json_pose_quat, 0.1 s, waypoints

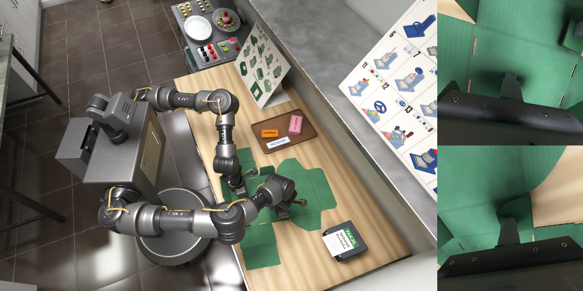R 636 -138 30, -2 11 -99, 18 -98 -12, 0. L 502 -56 17, 27 -2 -96, 19 -98 7, 0. Base. Camera 489 -530 1183, -9 53 -84, 100 2 -9
{"right": {"position": [0.636, -0.138, 0.030], "rotation": [0.057, -0.994, -0.090, 0.005], "gripper": 0.000}, "left": {"position": [0.502, -0.056, 0.017], "rotation": [0.024, 0.985, 0.098, 0.137], "gripper": 0.000}, "base": [0.000, 0.000, 0.000]}

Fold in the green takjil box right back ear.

{"right": {"position": [0.640, -0.144, 0.034], "rotation": [0.042, -0.999, 0.032, 0.013], "gripper": 0.040}, "left": {"position": [0.504, -0.056, 0.003], "rotation": [0.022, 0.986, 0.096, 0.133]}, "base": [0.000, 0.000, 0.001]}
